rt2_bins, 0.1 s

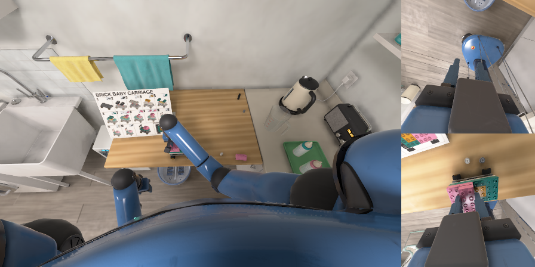R 478 60 119, 8 -1 -100, -14 -99 0, 31. L 264 234 91, 0 0 -100, 0 -100 0, 40. Base. Head -10 59. Camera 96 -12 833, 51 -9 -86, -17 -99 0

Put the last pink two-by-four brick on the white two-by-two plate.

0 128 128 125 128 128 128 254 128 128 128 128 128 128 145 128 128 128 128 128
